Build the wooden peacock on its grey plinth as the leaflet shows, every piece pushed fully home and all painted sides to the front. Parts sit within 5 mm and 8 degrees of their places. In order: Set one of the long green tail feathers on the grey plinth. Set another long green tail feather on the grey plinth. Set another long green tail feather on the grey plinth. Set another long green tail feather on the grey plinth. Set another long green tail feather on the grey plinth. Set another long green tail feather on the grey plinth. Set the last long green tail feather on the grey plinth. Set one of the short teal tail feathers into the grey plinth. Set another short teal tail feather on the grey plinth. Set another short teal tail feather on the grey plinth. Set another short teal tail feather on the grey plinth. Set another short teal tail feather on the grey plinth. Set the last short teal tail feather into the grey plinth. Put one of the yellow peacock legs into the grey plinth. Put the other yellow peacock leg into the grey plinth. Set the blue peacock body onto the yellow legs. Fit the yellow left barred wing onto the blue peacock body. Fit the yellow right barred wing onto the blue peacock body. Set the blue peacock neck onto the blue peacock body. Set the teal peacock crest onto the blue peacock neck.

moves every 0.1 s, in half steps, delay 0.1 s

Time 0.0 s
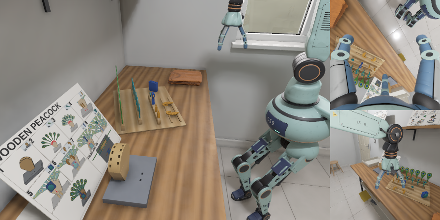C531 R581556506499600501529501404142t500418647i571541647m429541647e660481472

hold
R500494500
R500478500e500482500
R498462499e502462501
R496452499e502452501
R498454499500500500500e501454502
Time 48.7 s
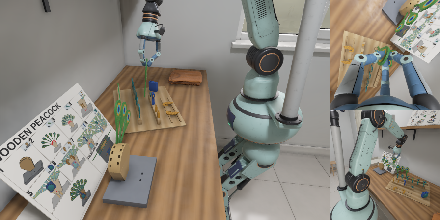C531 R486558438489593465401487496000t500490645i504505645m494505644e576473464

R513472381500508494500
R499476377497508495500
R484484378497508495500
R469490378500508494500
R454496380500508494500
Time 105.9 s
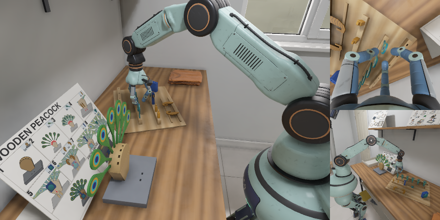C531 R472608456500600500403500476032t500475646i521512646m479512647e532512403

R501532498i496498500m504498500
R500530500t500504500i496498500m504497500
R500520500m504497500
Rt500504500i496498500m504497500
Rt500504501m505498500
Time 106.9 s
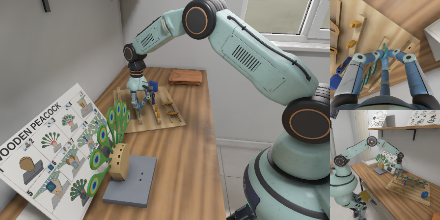C531 R472615456499600501403499476007t500488647i511507647m491506647e531514404

Rt500499499i495497500m500499499
Ri494496499
Rt500514494i488492492m514491491
Rt500525487i478486481m526484480
Rt500531480i470481470m534480469
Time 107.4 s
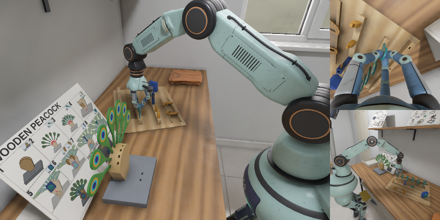C531 R472615456499600501403499476002t500488647i505504647m494504646e531514404

hold
Rt500528481i470481470
Rm531480471
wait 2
R500486500
R500470500
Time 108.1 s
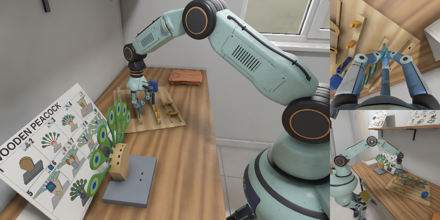C531 R472615456499600501403499476000t500490646i505504646m496505646e531514404

R501448498
R504436493502502501500
R514440473506502502500
R525458445510502501500
R536474413516504501500
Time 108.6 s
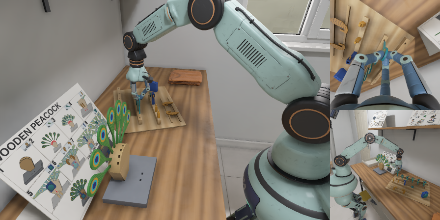C531 R474601452498600504403499478000t500490646i505504646m496505646e536501396

R541486389522506502500
R541490375525506505500
R537492369525506505500
R530492371526508504500
R521492373526508504500
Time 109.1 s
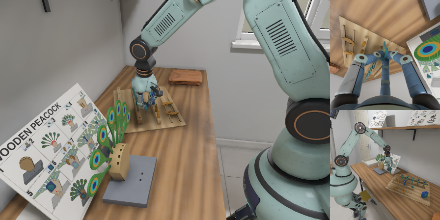C531 R484597421494596526402499483000t500490646i505504646m496505646e548482372

R515492371526508504500
R509492371526508504500
R501492369526508504500
R492494372526508504500
R481494373527508506500
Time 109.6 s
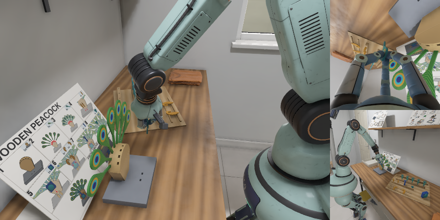C531 R487595386492586550401498489000t500490646i505504646m496505646e550479354

R475494374527508506500
R468494376527508506500
R460494373528508504500
R454496376528508504500
R450498387525508505500
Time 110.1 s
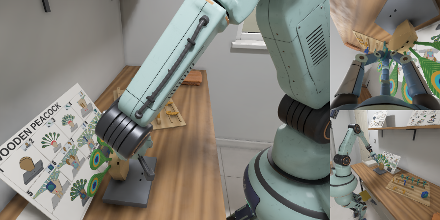C531 R479592352493570571400494495000t500490646i505504646m496505646e538491333

R450508414522506504500
R453518448518506503500
R467522484512506502500
R484522506
R497512512502500501500
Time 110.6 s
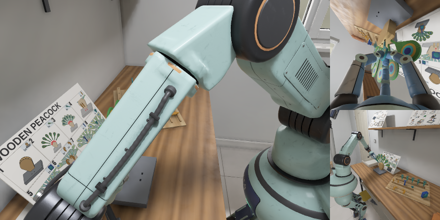C531 R468595337496557582400492500000t500490646i505504646m496505646e528506322

R500504506
hold
hold
hold
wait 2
R500502500500502500500
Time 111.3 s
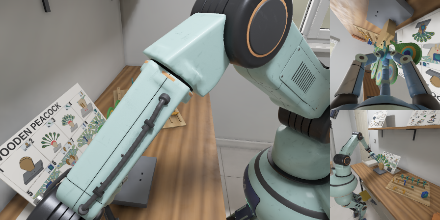C531 R468596338495557582400492500000t500490646i505504646m496505646e527506322

R499504502499506502500
R499504504499506502500
R498504506499504502500
R500502508
R499502510
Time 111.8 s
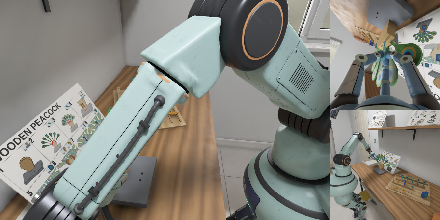C531 R468597339498557582401490504000t500490646i505504646m496505646e526507322

R500502508
R498504506
R499504504501494504500
R496504505502486509500
R498504506500482513500
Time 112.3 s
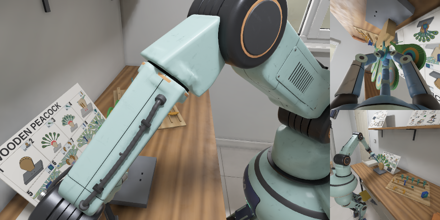C531 R467598341492556582401487499000t500490646i505504646m496505646e527505323

R498504508502480513500
R498504508502482513500t500527482
R497506510501486511500
R497506510500490506500m531479470
R499508510
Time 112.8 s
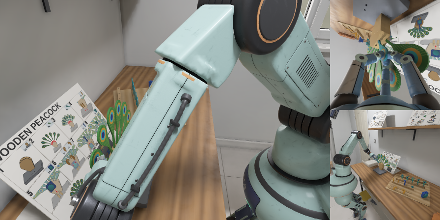C531 R466599343475554581404478486000t500491645i506505646m496506646e530502324

R499508510
R499508510
R499506510
R500506508
R501504504
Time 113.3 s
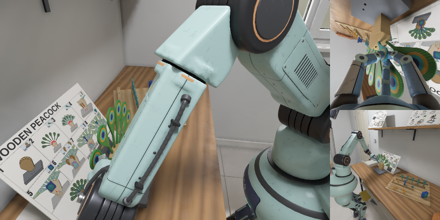C531 R466601345475554581404477485000t500491645i506506646m496506646e529502325

hold
hold
R499500502
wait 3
R500500500
hold
Ri470480470m530478470
Ri471480470m529478470
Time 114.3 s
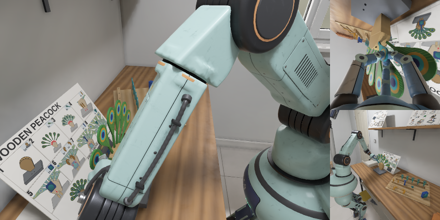C531 R466601345475554581404477485000t500491645i506506646m496506646e530502325

hold
R499502502t500515492i484487486m516487486
R499502504t500501499i501499499m499499499
R498502506t500498500i505501500m495501500
Rt500496500i507501500m493501500
Rt500490501i512503500m486504500
R500502500t500484501i516506500m482506500
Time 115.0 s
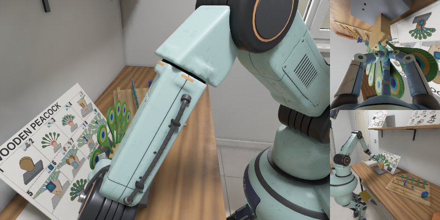C531 R466601346475554581404477485010t500488645i511508646m491509646e529502325

Ri512505500m487504500
Rt500495500i505503500m494502500
Rt500501500
Rm501499500
Ri499502501
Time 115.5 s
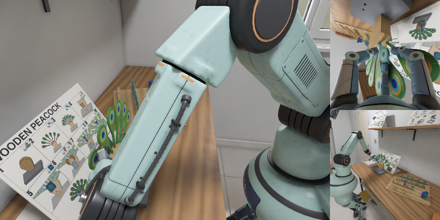C531 R466601346475554580404477485035t500475646i523511646m477513646e529502325

Rm502499501
R501496496i498502501
R503490488
R507482475i498502500m501500500
R513472462i499500500
R522462469498500499500
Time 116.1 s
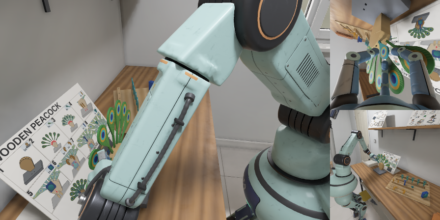C531 R467598342475554580404477485032t500476646i520513647m479512647e532500323

R530450498494498498500i500499500
R536442534488498497500
R543434567483498495500
R545432588481496494500
R544438599479496492500
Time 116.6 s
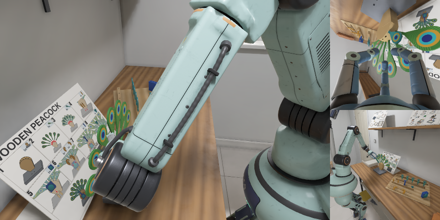C531 R477583349474562574404478484032t500476646i520512647m479512647e548482337

R539446601479496492500
R533452606479496492500
R529456613478494491500
R524464616477494493500
R519474618477496493500
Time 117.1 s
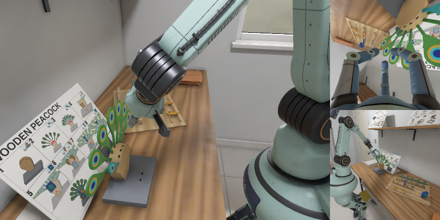C531 R486570378475577558403482483032t500476646i520512647m479512647e572470355

R512482620476496491500
R503492622476494491500
R496504624477494493500
R492514625477494493500
R486524623477494493500
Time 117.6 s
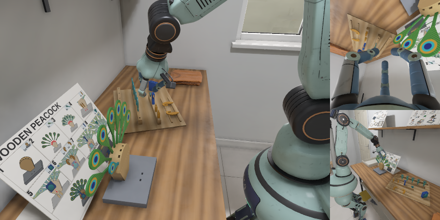C531 R488569410479590538403485482032t500476646i520512647m479512647e570471362

R479534619479492492500
R474540615481492492500
R471546610481494494500
R469552610481496494500
R464558606481494494500
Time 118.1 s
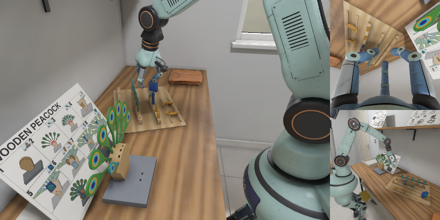C531 R482579441484597517403488479032t500476646i520512647m479512647e551484384

R461562603483494495500
R459574596485496495500
R458590586485496495500
R462594570488496498500
R473578548492498500500
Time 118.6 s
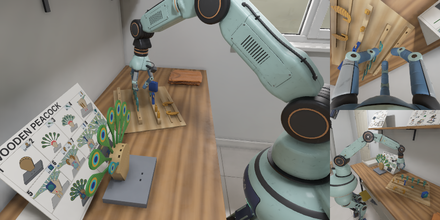C531 R471599467490599500403490476032t500476646i520512647m479512647e535515409

R484550525
R493522508
R498504501
hold
hold
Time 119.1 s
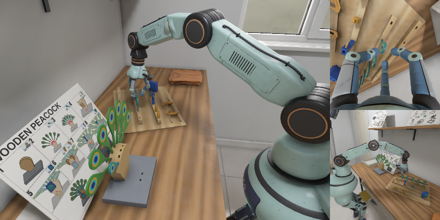C531 R468608472490599498404489476032t500476646i520512647m479512647e533523413

hold
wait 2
R500514500t500504501i495496500m505497500
R500528500
R500534500t500505500i495497500m505497500
R500530500t500506499i494497499m505497499
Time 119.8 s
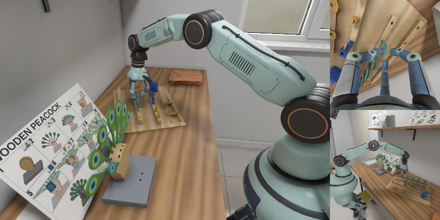C531 R468612472490599498404489476024t500479647i517509647m483510647e532525414

R500520500t500506500i494497500m505497500
Rt500505500i495497500m505497500
Rt500505500i495497500m504498500
Rt500505500i495497500m505497500
Rt500501500i495497500m505497500
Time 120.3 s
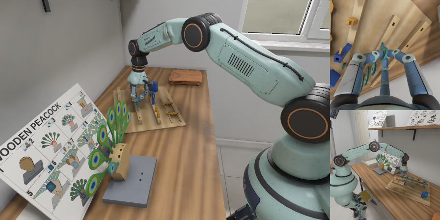C531 R468615472490599498404489476009t500487647i510506647m489507647e532526414

Ri499499499m505497499
Rm506496499
Rt500513494i486491491m512492492
Rt500523487i474484480m524486480
Rt500530480i466480469m531481469
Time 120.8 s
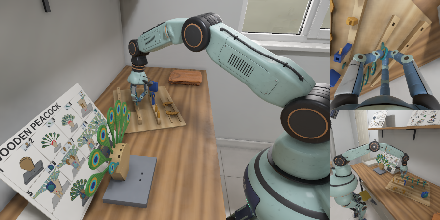C531 R468615472490599498404489476002t500488647i506504646m494504647e532526414

hold
Rt500528481
R498498499
R498488499
R500472500
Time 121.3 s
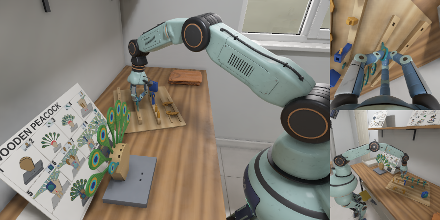C531 R468615472490599498403490476000t500489646i505504646m495504646e532525414

R500450500
R501434496
R510432480502502501500m530482471
R521434458504502499500
R533440431508504500500
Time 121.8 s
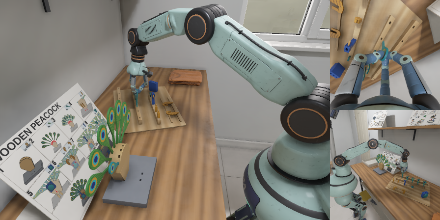C531 R469600469489599499403489477000t500489646i504504646m495504646e535513408

R540442408510506501500
R542446396512508502500
R539450391513508500500
R534452385513508500500
R530456384513508500500
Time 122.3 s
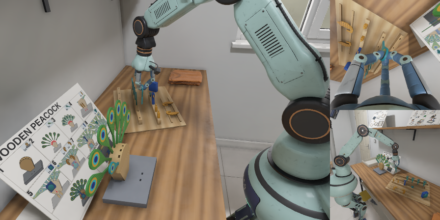C531 R480585443488599511402490482000t500489646i504504646m495504646e549485384

R525460380513508500500
R519464379515508500500
R513468379515510500500
R507472377515510500500
R500480375515508500500
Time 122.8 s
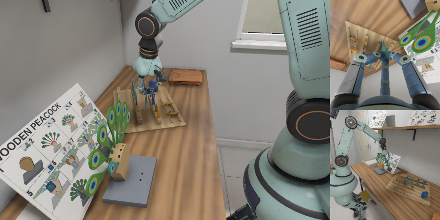C531 R485575411487596526401490489000t500489646i504504646m495504646e564473364

R493486375514508502500
R485492375514510502500
R479498375515510500500
R470504376516510501500
R465510379516510503500
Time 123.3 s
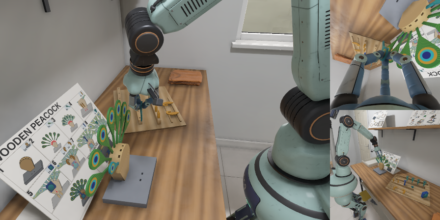C531 R482572377488590541401489495000t500489646i504504646m495504646e563473354

R458516381514508502500
R456524389514508502500
R457540414512508502500
R459554442508508500500
R474550476504504499500
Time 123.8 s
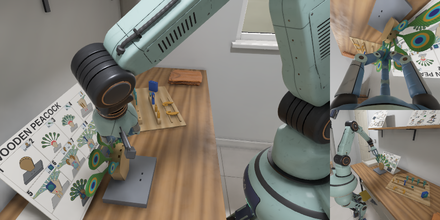C531 R471579349491584554401488502000t500489646i504504646m495504646e544484341

R488536498502502499500
R496518505
hold
hold
hold
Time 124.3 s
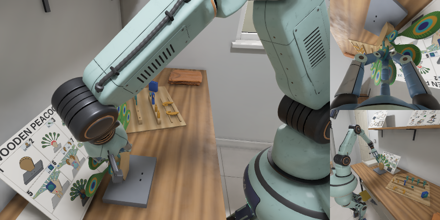C531 R469586348493583555401489504000t500489646i504504646m495504646e540487340

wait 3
R501500502499498502500
R505502506498496506500
R504504507498496506500
R500506506
R498506508
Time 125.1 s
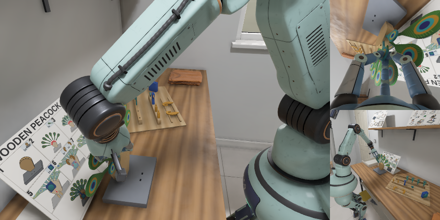C531 R469586349489583554401486502000t500489646i504504646m495504646e542485341

R498506508
R500506506
R501506504499500502500
R499504504500496506500
R497504503502492513500
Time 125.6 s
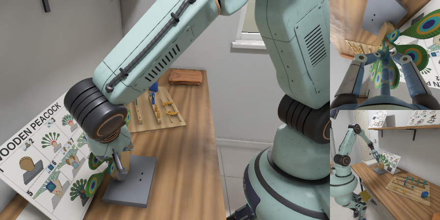C531 R469588351488583554401485501000t500489646i504504646m495504646e542485341

R497506503503488518500
R494506505503486520500
R496508507501488519500t500527482
R498510506502490515500
R498510506501492511500
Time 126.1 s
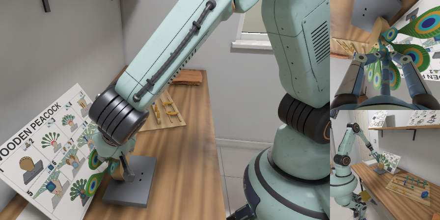C531 R467590352470579554405470491000t500490646i504505646m495505646e546482342

R498510506
R498510508
R500512508
R500510506
R501508504
